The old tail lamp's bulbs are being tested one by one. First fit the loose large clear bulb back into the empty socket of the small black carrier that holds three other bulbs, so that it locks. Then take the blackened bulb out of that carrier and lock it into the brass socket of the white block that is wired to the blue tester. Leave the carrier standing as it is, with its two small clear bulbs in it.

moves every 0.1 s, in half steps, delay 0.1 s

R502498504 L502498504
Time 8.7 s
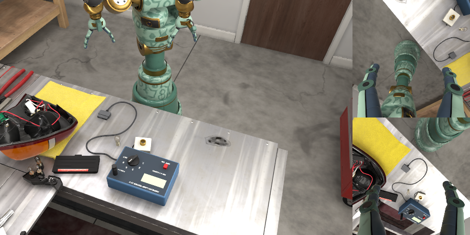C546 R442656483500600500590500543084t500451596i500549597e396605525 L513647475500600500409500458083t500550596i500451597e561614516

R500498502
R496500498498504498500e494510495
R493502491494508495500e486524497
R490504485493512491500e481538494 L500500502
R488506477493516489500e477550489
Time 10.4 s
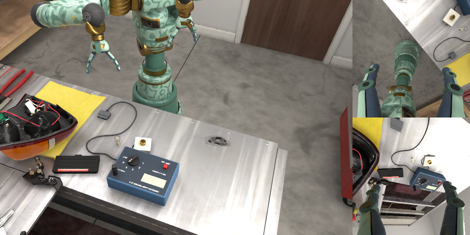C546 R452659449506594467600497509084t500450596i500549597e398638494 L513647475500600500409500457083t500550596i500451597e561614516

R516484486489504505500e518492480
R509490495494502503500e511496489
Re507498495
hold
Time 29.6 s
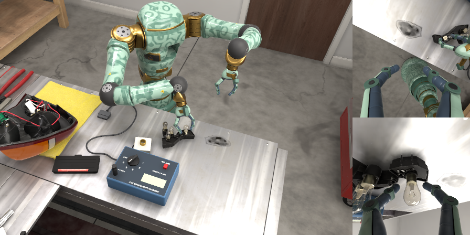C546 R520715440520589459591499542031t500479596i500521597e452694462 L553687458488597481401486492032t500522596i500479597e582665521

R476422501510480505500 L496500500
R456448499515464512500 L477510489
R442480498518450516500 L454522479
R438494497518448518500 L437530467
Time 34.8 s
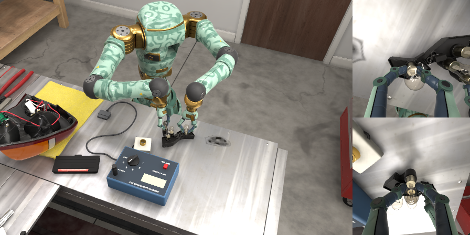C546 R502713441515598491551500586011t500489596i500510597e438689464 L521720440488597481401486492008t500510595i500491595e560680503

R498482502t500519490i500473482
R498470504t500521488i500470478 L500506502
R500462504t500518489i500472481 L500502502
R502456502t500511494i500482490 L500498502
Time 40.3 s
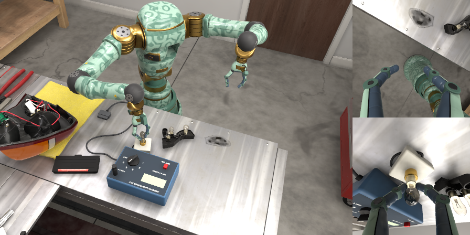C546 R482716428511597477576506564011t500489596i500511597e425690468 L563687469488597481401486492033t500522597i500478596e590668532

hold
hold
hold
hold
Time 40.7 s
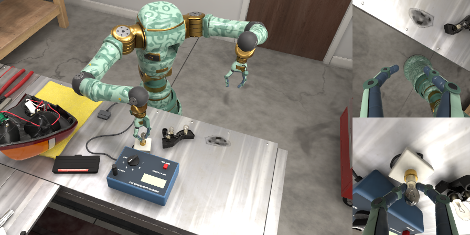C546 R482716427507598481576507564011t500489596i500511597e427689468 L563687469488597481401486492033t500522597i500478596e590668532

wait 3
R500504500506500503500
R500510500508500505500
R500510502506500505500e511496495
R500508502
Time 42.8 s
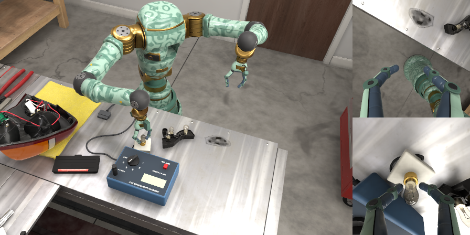C546 R482718427504599486576506565030t500479597i500519597e428689467 L563687469488597481401486492033t500522597i500478596e590668532

R504442502498500500500t500499500
R523428511494504495500
R544430519491510489500
R567456527486516484500
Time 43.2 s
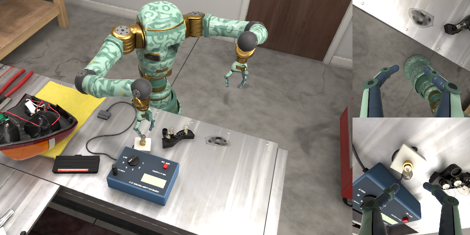C546 R487704429508598482579505562033t500478597i500521597e432684465 L563687469488597481401486492033t500522597i500478596e590668532

R587484535480520482500
R594498538476520479500
R592502538476520479500
R583506533480518484500
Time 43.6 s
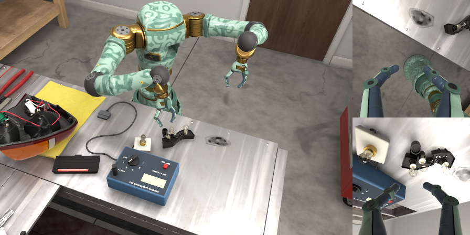C546 R507702436518591463588502548033t500478597i500521597e442686462 L563687469488597481401486492033t500522597i500478596e590668532

R569512528483516486500e549508493
R552520524485512490500
R536524518489508493500
R519516510
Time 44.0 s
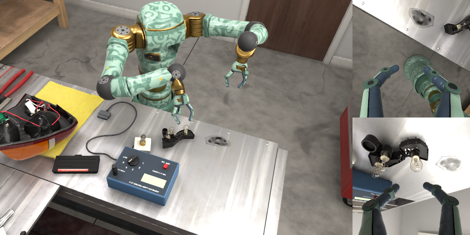C546 R520706440520585452592500539033t500478597i500521597e451688461 L563687469488597481401486492033t500522597i500478596e590668532

hold
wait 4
R498498500
hold
R498498502
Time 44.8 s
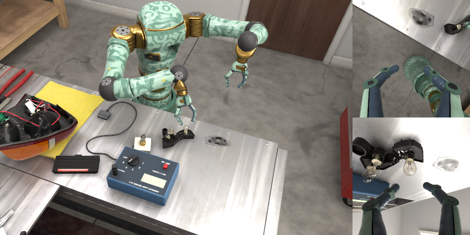C546 R521707440521585452592500539033t500478597i500521597e451689461 L563687469488597481401486492033t500522597i500478596e590668532

hold
hold
R498524502
R498548504
R498548504
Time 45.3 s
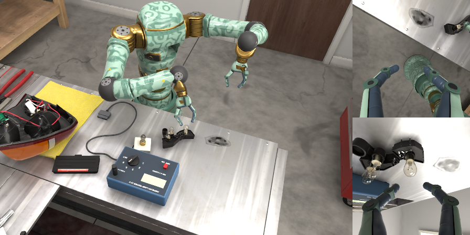C546 R520711441521585452592500539033t500478597i500521597e450692462 L563687469488597481401486492033t500522597i500478596e590668532

R498540502
R498528502
R498516502
R500506502
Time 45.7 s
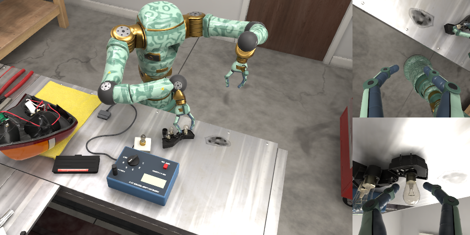C546 R520719441521585451592500539033t500478597i500521597e449695463 L563687469488597481401486492033t500522597i500478596e590668532

hold
hold
hold
Rt500505500i500495500
hold
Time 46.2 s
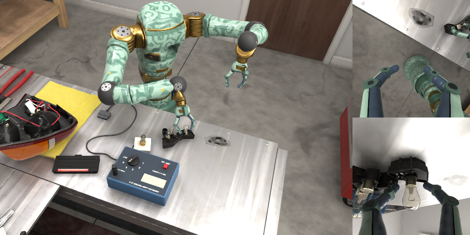C546 R520719441521585452592500539031t500479597i500521597e450695463 L563687469488597481401486492033t500522597i500478596e590668532

Rt500505500i500495500
Rt500505500i500495500
Rt500505500i500495500
Rt500505500i500495500
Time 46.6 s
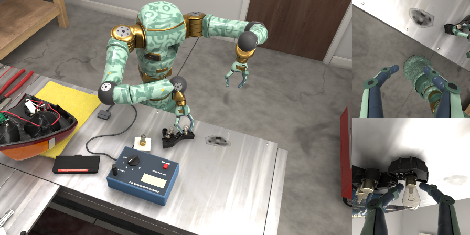C546 R520719441521585452592500539018t500486597i500515597e450695463 L563687469488597481401486492033t500522597i500478596e590668532

Rt500505500i500495500
Ri500495500
Rt500500499i500495500
Rt500511495i500485493
Rt500522487i500472480
Rt500528480i500465468
R498484502i500466470
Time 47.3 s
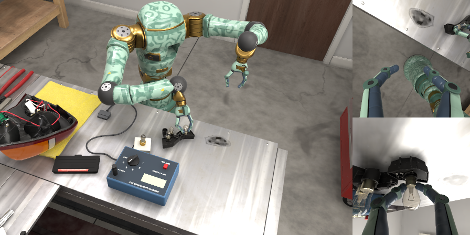C546 R520719441521585452592500539009t500490596i500509596e450695463 L563687469488597481401486492033t500522597i500478596e590668532

R498458502t500527481
R492432499498502500500
R480412496498504500500
R457414485500508500500
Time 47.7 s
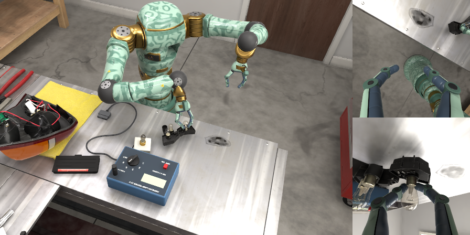C546 R519709440520585451592500538008t500490596i500509596e450689462 L563687469488597481401486492033t500522597i500478596e590668532

R426432474500514502500
R407452466500518502500
R399462463500520500500
R398470461500520500500e432484519
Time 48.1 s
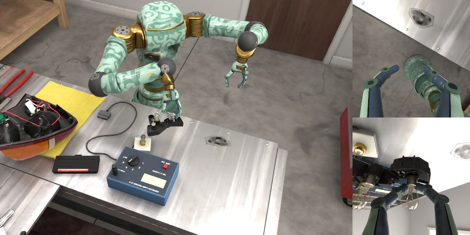C546 R502695434514585449596500528008t500490596i500509596e437684463 L563687469488597481401486492033t500522597i500478596e590668532

R398476459500520500500e433486523
R398482455500520500500
R398490453500520500500
R401494451498520502500
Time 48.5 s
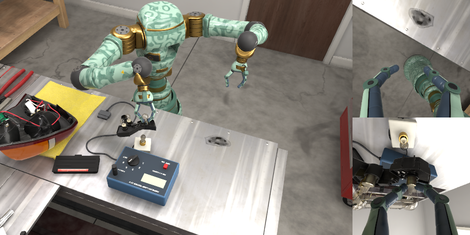C546 R479691424507585448599500513008t500490596i500509596e422682469 L563687469488597481401486492033t500522597i500478596e590668532

R401494449498520502500
R401494449500520500500
R403496449500522500500
R405502446500522500500
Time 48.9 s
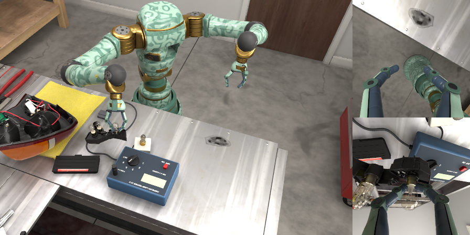C546 R457690412499585447600500497008t500490596i500509596e415681474 L563687469488597481401486492033t500522597i500478596e590668532

R410510440500522502500
R414516436500524502500
R419522433498524500500
R424528438498522500500
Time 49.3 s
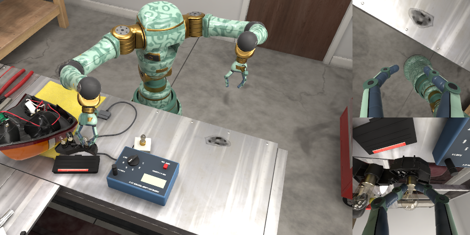C546 R436694398489585448598500479008t500490596i500509596e417682473 L563687469488597481401486492033t500522597i500478596e590668532

R430534444500520502500
R436542459500516502500
R448548478
R459550490
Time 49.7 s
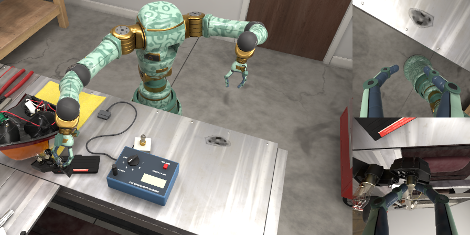C546 R420703386482585450594500466008t500490596i500509596e423682469 L563687468488597481401486492033t500522597i500478596e590668532

R466546496500502500500
R478538502
R489532505
R497526506
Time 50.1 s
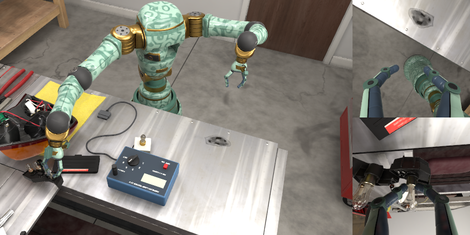C546 R414713385482585451594500465008t500490596i500509596e423686469 L563687469488597481401486492033t500522597i500478596e590668532

R499522506
R499518506
R499512506
R500506504
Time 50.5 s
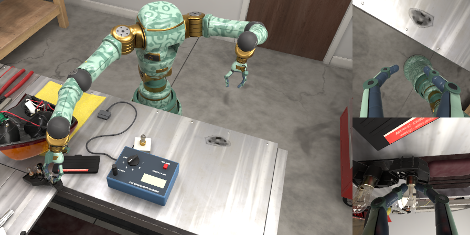C546 R413719385482585451594500465008t500490596i500509596e422688470 L563687469488597481401486492033t500522597i500478596e590668532

hold
R502498504
hold
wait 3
R503496506
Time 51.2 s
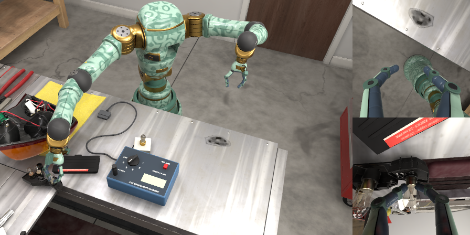C546 R413719385482585451594500465008t500490596i500509596e422688470 L563687469488597481401486492033t500522597i500478596e590668532

R505496509e496494502
hold
R502496504
hold
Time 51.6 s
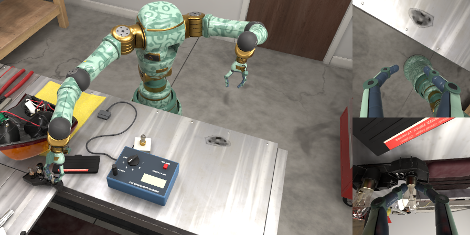C546 R413719385482585451594500465008t500490596i500509596e421687470 L563687469488597481401486492033t500522597i500478596e590668532

Rt500522487i500470478
R502498504t500509496i500486494
R502500504t500499500i500501500
Rt500497500i500502500
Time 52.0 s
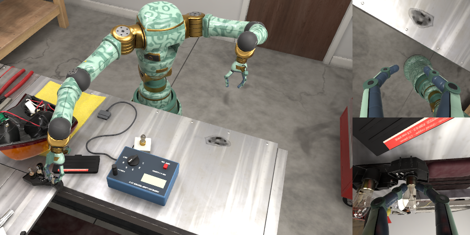C546 R413719385482585451594500465011t500489596i500510597e421687470 L563687469488597481401486492033t500522597i500478596e590668532

Rt500496500i500504500
Rt500489500i500511500
Ri500511500
Ri500508500
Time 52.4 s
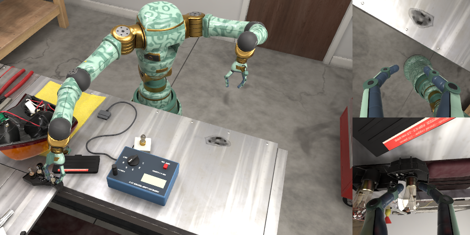C546 R413720385482585451594500465029t500480596i500519597e421687470 L563687469488597481401486492033t500522597i500478596e590668532

R500494504
R500468504i500501500
R504438504
R517414510
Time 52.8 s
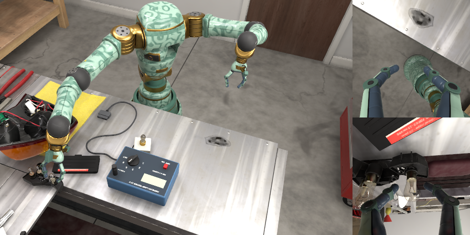C546 R413713385482585451594500465035t500477596i500522597e422685470 L563687469488597481401486492033t500522597i500478596e590668532

R533402514
R550408519
R564422523
R562436523
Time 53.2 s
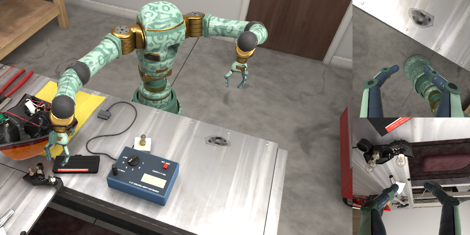C546 R424694389482585451594500465035t500477596i500522597e423678469 L563687469488597481401486492033t500522597i500478596e590668532

R550448519
R529468513
hold
hold
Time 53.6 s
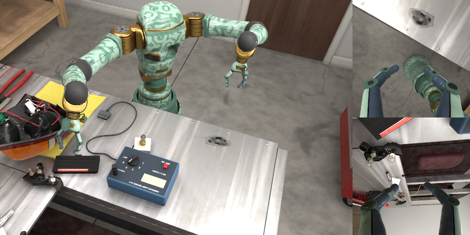C546 R431687391482585451594500465035t500477596i500522597e424676468 L563687469488597481401486492033t500522597i500478596e590668532

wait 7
R502498502
hold
hold
R500498504
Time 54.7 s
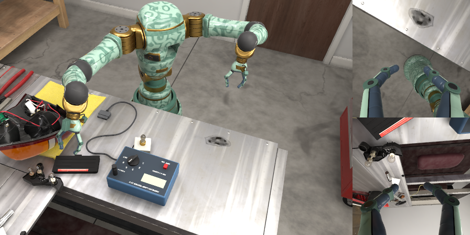C546 R431687391482585451594500465035t500477596i500522597e425676468 L563687469488597481401486492033t500522597i500478596e590668532

hold
hold
hold
hold
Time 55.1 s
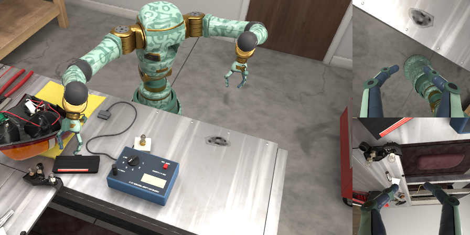C546 R430687391482585451594500465035t500477596i500522597e425676468 L563687469488597481401486492033t500522597i500478596e590668532

hold
hold
hold
hold
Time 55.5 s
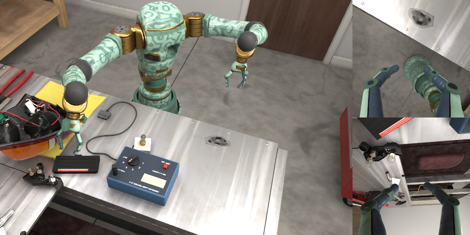C546 R430687391482585451594500465035t500477596i500522597e425676468 L563687469488597481401486492033t500522597i500478596e590668532

done
